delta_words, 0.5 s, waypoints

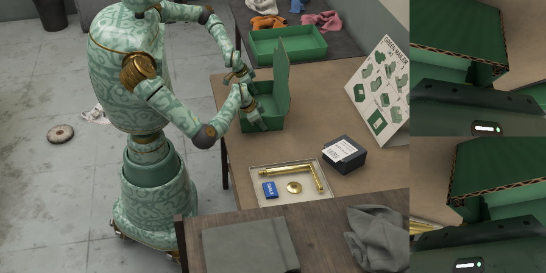R 173 1255 1468, 48 88 3, -6 0 100, 9. L 159 1254 1723, 49 87 3, -7 0 100, 9. Base. Camera 1282, -4 66 75, 100 6 0

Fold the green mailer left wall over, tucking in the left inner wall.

R right 1 tipaway 0 close 3 L down 21 away 1 tipaway 0 close 2
